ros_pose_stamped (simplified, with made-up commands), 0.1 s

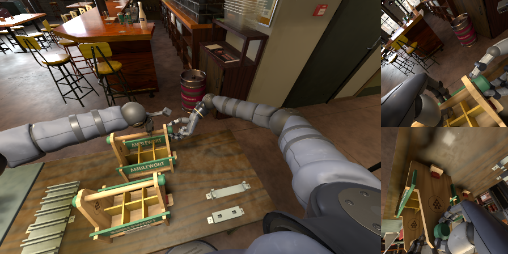R 580 -111 239, 14 99 -1, -49 6 -87, 27, tips 15 25 124, 24 66 125, 6 68 126, -10 42 56, -22 42 51. L 594 -18 247, 0 0 -100, -99 14 0, 12, tips 15 -31 124, 25 -58 126, 6 -58 125, -10 -43 56, -22 -42 51. Base. Camera 126 -30 722, 65 -26 -72, -37 -93 0
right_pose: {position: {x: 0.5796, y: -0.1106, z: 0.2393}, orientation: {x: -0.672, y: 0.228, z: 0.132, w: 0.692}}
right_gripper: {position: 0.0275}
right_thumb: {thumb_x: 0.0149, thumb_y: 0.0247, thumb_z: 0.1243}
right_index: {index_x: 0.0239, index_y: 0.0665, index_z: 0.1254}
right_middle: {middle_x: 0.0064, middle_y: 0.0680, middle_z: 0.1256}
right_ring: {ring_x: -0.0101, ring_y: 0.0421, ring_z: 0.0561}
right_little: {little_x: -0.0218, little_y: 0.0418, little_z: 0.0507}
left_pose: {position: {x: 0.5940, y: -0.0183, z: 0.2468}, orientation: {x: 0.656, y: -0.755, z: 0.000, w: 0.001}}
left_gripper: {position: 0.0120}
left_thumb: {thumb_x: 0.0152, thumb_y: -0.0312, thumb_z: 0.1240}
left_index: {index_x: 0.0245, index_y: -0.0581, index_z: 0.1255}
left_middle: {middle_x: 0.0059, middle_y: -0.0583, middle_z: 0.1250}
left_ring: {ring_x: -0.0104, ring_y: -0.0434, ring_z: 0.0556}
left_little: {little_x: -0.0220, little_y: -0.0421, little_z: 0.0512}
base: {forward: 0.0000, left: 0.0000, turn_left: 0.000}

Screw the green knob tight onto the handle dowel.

right_pose: {position: {x: 0.5787, y: -0.1108, z: 0.2399}, orientation: {x: -0.648, y: 0.284, z: 0.195, w: 0.679}}
right_gripper: {position: 0.0126}
right_thumb: {thumb_x: 0.0161, thumb_y: 0.0380, thumb_z: 0.1212}
right_index: {index_x: 0.0227, index_y: 0.0600, index_z: 0.1239}
right_middle: {middle_x: 0.0058, middle_y: 0.0606, middle_z: 0.1226}
right_ring: {ring_x: -0.0102, ring_y: 0.0423, ring_z: 0.0559}
right_little: {little_x: -0.0213, little_y: 0.0414, little_z: 0.0515}
left_pose: {position: {x: 0.5942, y: -0.0173, z: 0.2471}, orientation: {x: 0.656, y: -0.755, z: 0.000, w: 0.000}}
left_gripper: {position: 0.0003}
left_thumb: {thumb_x: 0.0179, thumb_y: -0.0578, thumb_z: 0.1134}
left_index: {index_x: 0.0213, index_y: -0.0435, index_z: 0.1197}
left_middle: {middle_x: 0.0053, middle_y: -0.0469, middle_z: 0.1193}
left_ring: {ring_x: -0.0102, ring_y: -0.0429, ring_z: 0.0555}
left_little: {little_x: -0.0213, little_y: -0.0413, little_z: 0.0519}
